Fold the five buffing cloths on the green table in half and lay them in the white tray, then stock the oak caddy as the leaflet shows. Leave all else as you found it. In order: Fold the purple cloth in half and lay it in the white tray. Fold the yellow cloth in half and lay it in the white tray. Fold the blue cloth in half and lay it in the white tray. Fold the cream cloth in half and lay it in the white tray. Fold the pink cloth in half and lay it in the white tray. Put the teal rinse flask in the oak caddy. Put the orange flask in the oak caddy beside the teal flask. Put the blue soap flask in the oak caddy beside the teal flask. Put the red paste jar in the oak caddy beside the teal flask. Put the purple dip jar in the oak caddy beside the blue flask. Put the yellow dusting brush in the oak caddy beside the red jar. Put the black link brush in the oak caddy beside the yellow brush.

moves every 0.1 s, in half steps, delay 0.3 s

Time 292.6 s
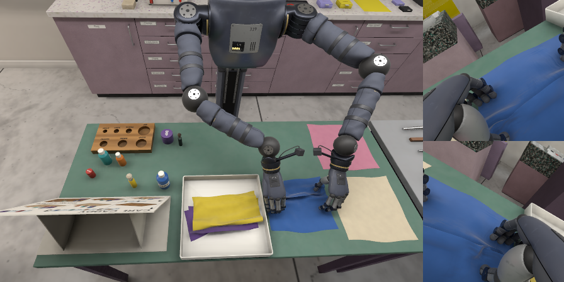C553 R573701333520598496504495400056t516518625i521588626m504590625r488593622l473593608e494640401 L614701335481598495496504600066t515492624i521410626m504410625r488410622l472409609e656619425

R500496502t500499500m500499500 Lt500499500i500501500r500502500l499499500
Rt500504501 Lt500485502i500505500m500503500r500505500l500503501
Rt500506501 Lt500474502i499510501m500505500
Lt500495501i500501500m500501500r500501500l500501500
Rt500502500 Lt500506499i500495500m500498500r500496500l500497499
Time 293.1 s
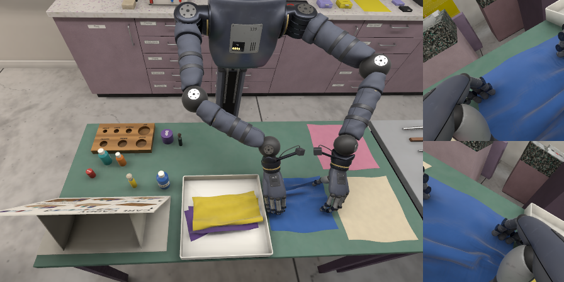C553 R573701334520598497504496400085t515494624i521594626m504595625r488595622l472596607e494640401 L614701335481598495496504600086t515506624i521407625m504405625r488406622l472405607e656619426

Ll500496499
hold
R500500500 Lt500506500i500494500m500495500r500494500l500496498
R500500498 L500500498t500505500
R501500494 L501498496t500504500
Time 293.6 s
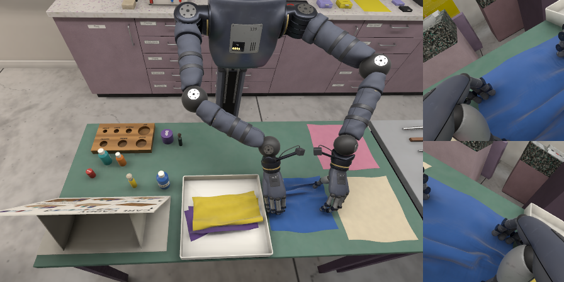C553 R573701333520598497504496400080t515499624i521594626m504595625r488595622l472596607e494640401 L614701335481598495496504600079t515500625i521406626m504406625r488406622l472405607e656619426

R500500492 L499498494t500504500i500497500m500496500r500496500l499495497
R499500494 L500500492t500505499i500496499m500495500r500495500l499494497
Lm500496500
R500500498 L500502498
L500504500
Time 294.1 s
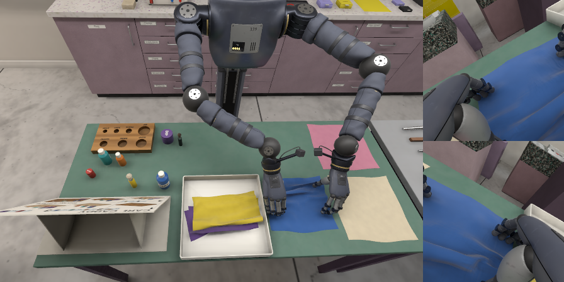C553 R573701332520598497504496400080t515499624i521594626m504595625r488595621l472596607e495640401 L614700334481598495496504600093t515507624i521399626m504399625r488399622l473403606e656619425

R500502500 L500506500
R500504500 L500506500
R500504500 L500506500t500497501i500498499m500503500r500503500l500501500
R500504500 Lt500489502m500502500r500506500l500503501
Lt500479504i500503501m500505501
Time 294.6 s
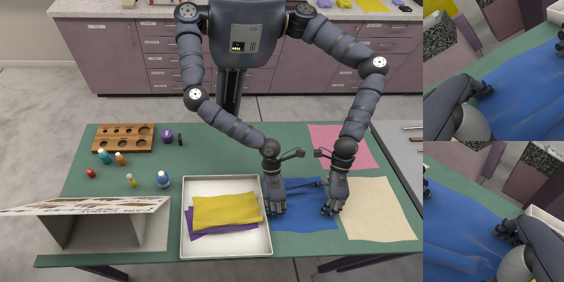C553 R573701332520598497504496400080t515499624i521594626m504595625r488595621l472596607e495640401 L614701334481598495496504600096t515510624i521401626m504397625r488396622l472399604e655620424

Lt501464503i500510502m500509501
Lt502455499i499516502m500512501
R500504498 Lt502459497i499514501m500509500
Rt500501500i500498500m500498500r500498500l500498501 Lt501467494i500510500m500506499r500502500l499498499
Rt500509501i500496501m500497500r500495500l500496502 Lt501472489i500516496m500518498r500507500l499502501
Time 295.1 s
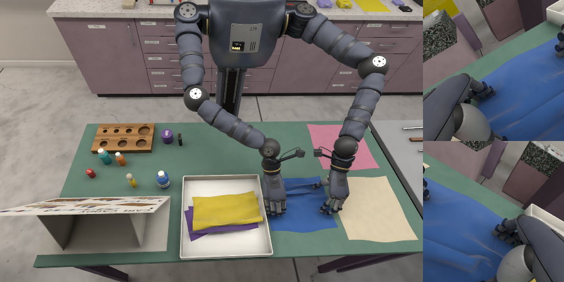C553 R573701332520598497504496400080t515500624i521594626m504595625r488595621l472596607e496640402 L614701334481598496496503600076t515497627i521409628m504404626r488402622l473405607e655620424

Rt501522500i500490501m500494500 Lt501481489i500517494m500516497r500510500l499504502
Rt502537497i500484500m500491499l500497501 L502506502t500499498i500506497m500513499l500504501
R498504498498500502500t502542493i500481499m500489499r500498500l500498501 L502504502500500500500t498517505i501497499m500507500r500513500l500511502
Rt502534491i500481497m500486499r500492500l500493501 Lt497538509i501483502m500493502r500507500l500505500
R500502500498500500500t501519492i500484496m500487499r500488500l500491501 L500504502500500500500t498524506i501493501m500500502r500515500l500508501
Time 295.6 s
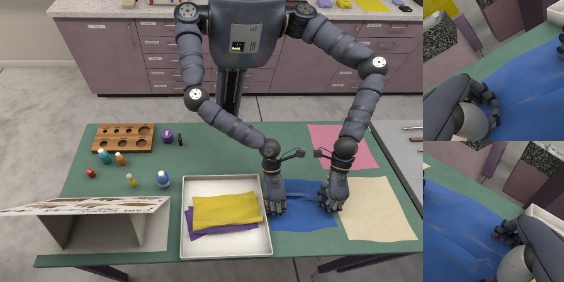C553 R573701332520598498504497400067t515507625i521587627m504590625r488590621l472592608e496640402 L614701333481598495496504600006t518450616i520435624m504423624r488409622l472408608e655620424

R500502502t500500499i500495498r500492500l499494500 Lt499521502i500489500m499490501r499505500l500498500
Rt498482506i500505501m500497501r500493500l499497500 L501506504500500500500t499512501i500499500m499497501r500505500l500503500
Rt498467509i500517503m500507502r499500500l500501500 Lt499515500i500496500m499494500r500497500l500499499
R500502500500500500500t498477506i500509502m500502502r500494500l501495500 L502506502500500500500t499512501i500501500m500501500r500500499l500502499
R500502500498500500500t499485502i500507501m500506501r500497500l501499500 Lm500502500
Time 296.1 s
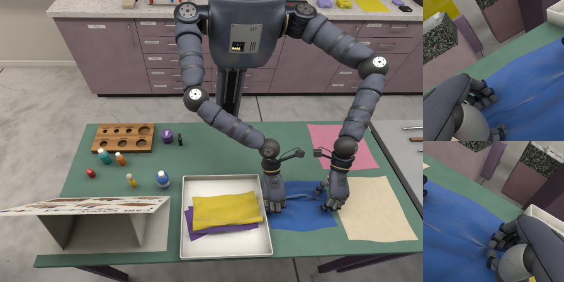C553 R573701332520598496504495400009t517545617i521565623m504573624r488582622l472583609e495640402 L614701333481598494496505600043t515479624i521421625m504420625r487421622l472416610e655620425

Rt499493501i500499500m500500501r500496500l500496500 Lt499503501i500504500m501505500r500503500l500504500
Rt499493501m499500500 L499506504498500500500t499500500i500501500m500501500r500505500l500505500
Rt499497501i500496500m500495500r500496500 Lt500488498i500506499m500503499l500505500
R500506502498500500500t500507499i500495499m500497499r500494500l500494500 L502508502498500500500t502476495i500512498m500506499r500504500l500504500
Rt501518496i500490498m500495498 Lt502472493i500514497m500508498
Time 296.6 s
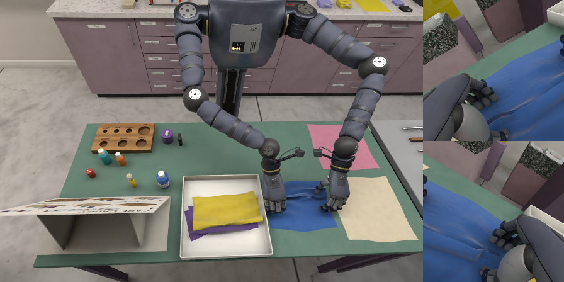C553 R573701331520598495504494400040t516522624i521577626m504578626r487577622l473579610e495640402 L614701333481598494496506600047t515483624i521422626m504422626r488422621l472420609e656620425

R500506500498500502500t502530490i500484496m500492497r500496500l500495500 L501504496498500502500t502469490i499516497m500510498r500504500l500504500
Rt502528490i500486497m500492498r500497500l500497500e500494498 L498502498498500502500t501484495m500509499r500506500l500506500
R500502500498500500500t503524489i499486496m500490498r500496500l500496500 L498502500498500500500t501492497i500508498m500508499r500507500l500507500
Rt501511496i499491498r500495500l500494500 L500502502498500500500t500496499i500508498m500506499r500508500l501507500
Rt501504499i500493498m500497500r500494500l500494500 Lt500500501i500507499m500504500r500508500l501506500
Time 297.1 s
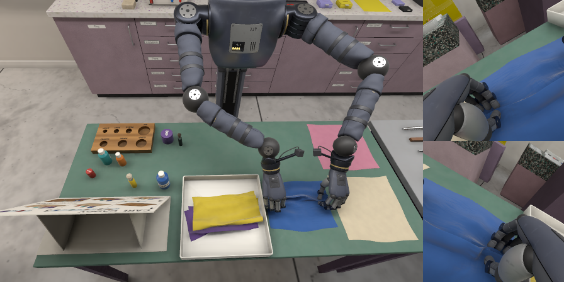C553 R573702332519598493504492400015t516538621i521565624m504571624r488571621l473573610e495641402 L614702334481598492496507600007t517455618i521437623m504429624r488428621l472426609e656621426

Rt500498502i500495499m500499501r500493500l500495500 Lt499505503i500504500m500501501r500506500
Rt500495503i500497500m500500501l500496500 Lt499507503i500502500r500506500l500504500
Rt499494503m500500501l500498500 Lt499507503r500504500l500502500
Rt499491503i500501501r500497499l500501500 Lt499509504i500498501m500499501r500502500l500499500
Rt499491503i500504501m500502501r500495499l500499500 Lt499509503i500496501m500498501r500504499l500501500
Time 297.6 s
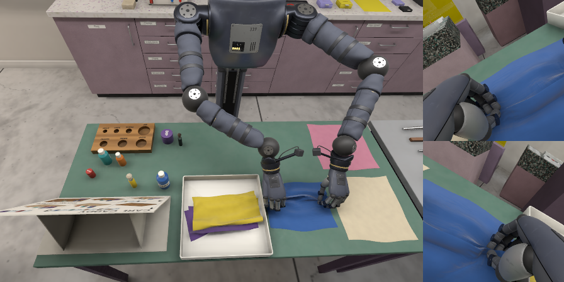C553 R573701332519598492505491401001t517547619i521562624m504564624r488566622l473565610e494640401 L614701334481598490496509599000t517453619i521441624m504438624r487436622l473436609e657621426

Rt500501500i501500500m500499500 Lt500500501i500500501m500500501
Rt501511496i500495498m500497499 Lt501490497i500505499m500503499r500505499
Rt502515495i500492498m500496499 Ll500501500
Rt503520491i499489496m500494498 L500504502t502483493i500509497m500506498r500505499l500502500
Rt503523488i499486495m501493498r500496500l500499500 Lt502482492i499511496m501506498
